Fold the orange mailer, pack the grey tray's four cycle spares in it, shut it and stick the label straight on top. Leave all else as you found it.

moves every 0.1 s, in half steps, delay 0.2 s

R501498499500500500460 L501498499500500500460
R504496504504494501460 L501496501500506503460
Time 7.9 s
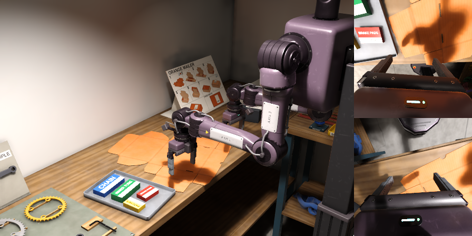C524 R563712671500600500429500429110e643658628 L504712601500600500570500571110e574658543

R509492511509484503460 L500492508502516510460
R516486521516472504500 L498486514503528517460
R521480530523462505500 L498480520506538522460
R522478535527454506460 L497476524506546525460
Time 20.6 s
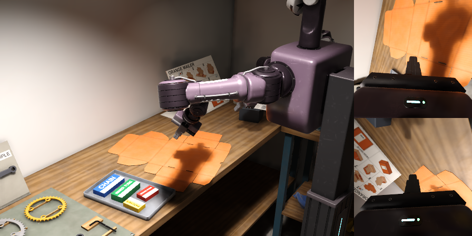C524 R571696713459582540523552418000e665612716 L497696638459582540583552478000e497613544

R456514465494474480500 L518526478475502477500
R441520452489464473500 L525536468465504467500
R433522445488458469500 L527540462459504462500
R432522444488456466500e375492490 L526540464459504459500
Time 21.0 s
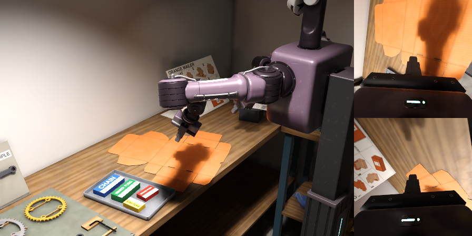C524 R564699708463588531541545421000e650611717 L500700635472592528588536470000e496613550

R433522443488456466500e375492478 L523548470468502467500e495508555
R436520445488456469500 L519558477481502482500
R443520449488456469500 L512556487491502492500
R452524455489456468500 L505546494
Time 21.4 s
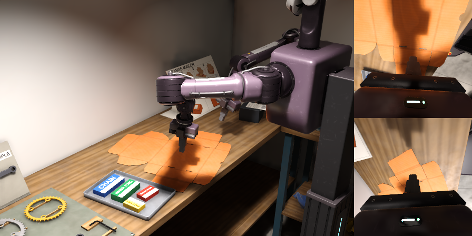C524 R548704696480597511575523438000e623610713 L505711628498600502593503463000e495615559

R459536462492466476500 L503526497
R465550470495482487500 L503508500
R481552485497492494500
R496542496 L504498501
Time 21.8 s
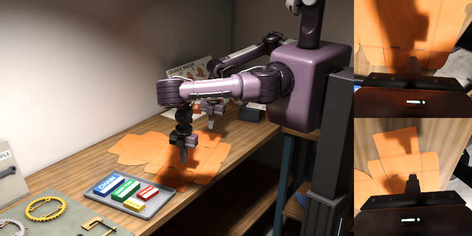C524 R537712686499600501592501461000e603614701 L506720626500600500593500462000e495618561

R503524503
R504508501
hold
hold
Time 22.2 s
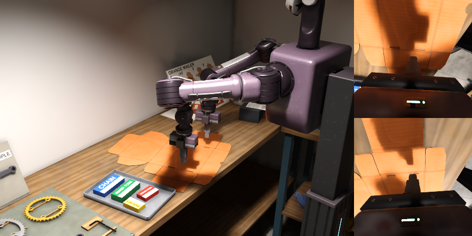C524 R535720685501600500593499463000e600618699 L506720627500600500593500462000e495618561

hold
hold
hold
R506498503 L506498503
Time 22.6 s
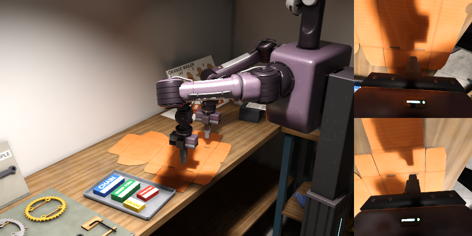C524 R535720685500600500593500463000e600618699 L506720627500600500593500462000e495618561

hold
hold
hold
R503514500 L503514500
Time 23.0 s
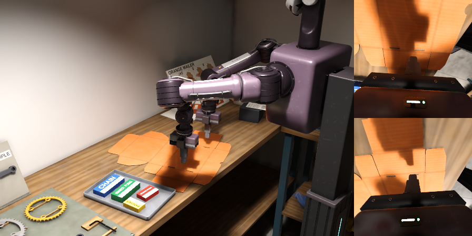C524 R535720685500600500593500463000e601618699 L506720627500600500593500462000e495618561

R504530501 L504530501
R506540503 L504540504
R503542503 L503542503
R504536501 L504534501
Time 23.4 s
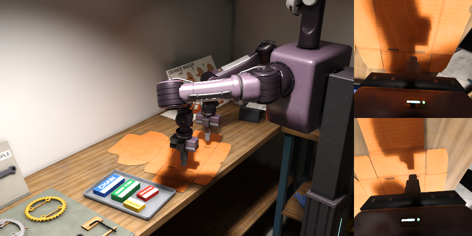C524 R536725686500600500593499463000e600621698 L506726627500600500593500462000e495621563

R504526498e491512489 L504524498
R503512500 L504512498
R503502500 L501504499
hold
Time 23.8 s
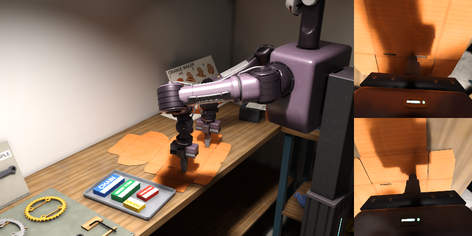C524 R536731686500600500593500463000e599624697 L507731628500600501593500462000e495624565

hold
R503506500 L501506499
R503510500 L501508499
R508510500500504500500 L500508503500504500500
R516510501500510500500 L496508507500508500500
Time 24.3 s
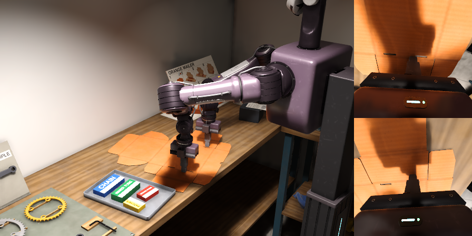C524 R536731686500600500593500463000e599624697 L507731628500600501593500462000e496624565

R523510499500514500500 L492508514500512500500
R528510499499516499500 L489508520500516500500
R531510499500516497500 L489508523500516500500e502496530
R531510499500516497500 L491508524501516501500
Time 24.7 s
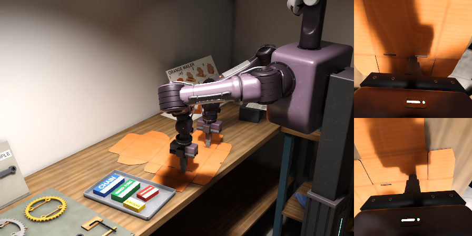C524 R538731686499600500590501456000e602625699 L506731629500600500590500456000e496624567

R530510498499516499500 L489508526501518501500
R530510498499516499500 L491508524501516501500
R527510498500514497500 L494508521500514500500
R524510498500512497500 L495508517500512500500
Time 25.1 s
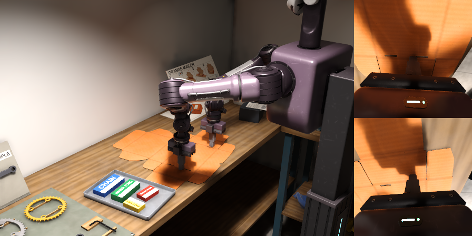C524 R542731685499600500584501445000e606625702 L503731634500600500583500445000e496622572

L498508511
hold
hold
hold
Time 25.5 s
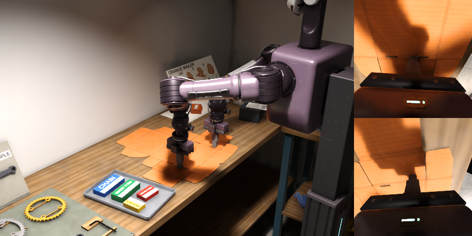C524 R544731685499600501580501440000e607626703 L502731636500600500579500439000e496622574

R511510500 L500508506
R517510499499504499500 L499508510501504501500
R523510496499510499500 L499508516501508501500
R525510496500510497500 L501508517500510500500
R525510496500508497500 L502508516500510500500
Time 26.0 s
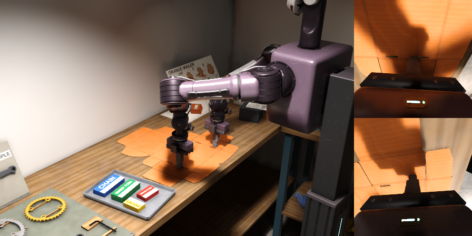C524 R546731685498600500577502437000e609626704 L502731637500600500578500437000e496622575

R518510498500506497500 L502508510
hold
hold
R510486501 L499484504
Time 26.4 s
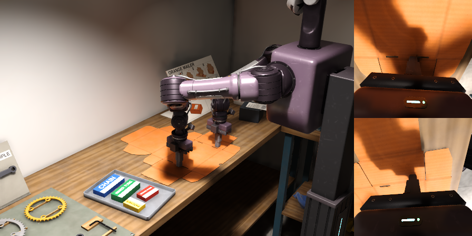C524 R548731685499600501575501434000e610626705 L502731639500600499575500434000e497622577

R507466507499500499500 L490462505501500501500
R487460532502502504500 L463458504506496505500
R475468553506502508500 L434468501512492511500
R465480569509500511500 L411478501513490515500
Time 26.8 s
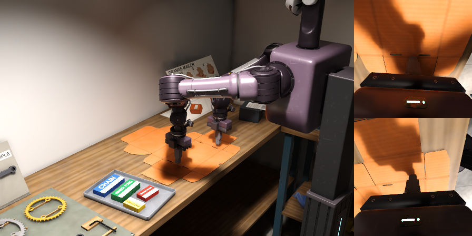C524 R547726688498600501574502433000e612623706 L497726640498600501575502434000e496619574

R461486579510500512500e497486500 L402486502513488515500
R460490583510502512500e494488497 L403488504513488515500
R462488585510502512500e493494496 L405486504513488515500
R461488582509502514500e491496495 L425488504510492512500
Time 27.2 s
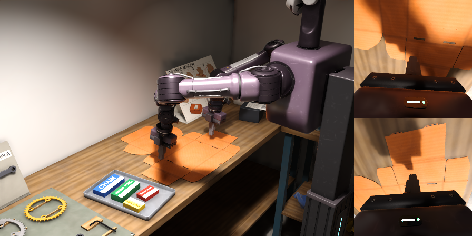C524 R538723705490599508573513433000e612620707 L476722640487599511580517442000e495617568

R464488579509502514500e487502493 L449490502507494510500
R472490562507500510500 L475494501
R481492543507500507500
R492496520
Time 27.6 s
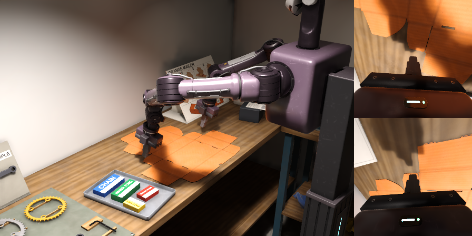C524 R530720722481597514571523434000e610620706 L463720641480597516581525447000e495617566

R502498504
hold
hold
R503512500 L503512500e502502516
R503528500 L503528500
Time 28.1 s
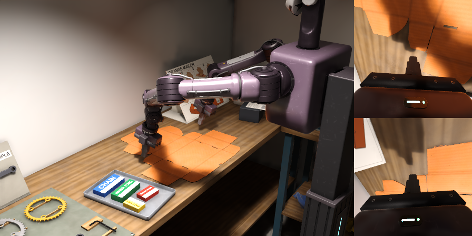C524 R528720725480597516571526434000e610620706 L463720641480597516581526447000e495617566

R503542500 L503540500
R503546500 L503546500
R504538498 L503538500
R504526498 L504524498
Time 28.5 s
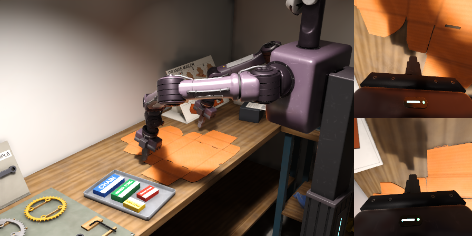C524 R528727725480597516571526434000e608625703 L463727641480597515581525447000e495621569

L504510498
R504504498
hold
hold
